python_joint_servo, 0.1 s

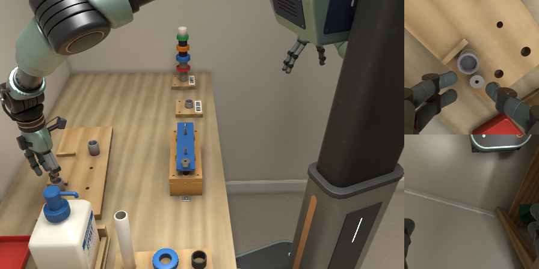R joints -1 -7 115 -7 -114 -93, 395 -211 188, 0 0 -100, 0 100 0, 126, tips 0 -75 146, 12 74 147, -12 74 147. L joints -41 75 72 92 -46 3, 235 672 107, 0 0 -100, -88 -47 0, 32, tips 0 25 146, 12 -24 146, -12 -24 147. Torso joints 872. Base. Camera -568 579 751, 74 -31 -59, -38 -93 1
right.servo_j([-0.019, -0.117, 2.008, -0.127, -1.987, -1.624])
right.gripper.move(0.126)
right.move_thumb(0.000, -0.075, 0.146)
right.move_index(0.012, 0.074, 0.147)
right.move_middle(-0.012, 0.074, 0.147)
left.servo_j([-0.723, 1.308, 1.249, 1.609, -0.807, 0.046])
left.gripper.move(0.032)
left.move_thumb(0.000, 0.025, 0.146)
left.move_index(0.012, -0.024, 0.146)
left.move_middle(-0.012, -0.024, 0.147)
torso.move(0.872)
base.move(0.000, 0.000, 0.000)

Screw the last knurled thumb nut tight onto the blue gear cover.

right.servo_j([-0.018, -0.117, 2.007, -0.128, -1.987, -1.625])
left.servo_j([-0.642, 1.218, 1.163, 1.542, -0.847, 0.067])
left.move_thumb(0.000, 0.024, 0.145)
left.move_index(0.012, -0.025, 0.146)
left.move_middle(-0.012, -0.025, 0.147)
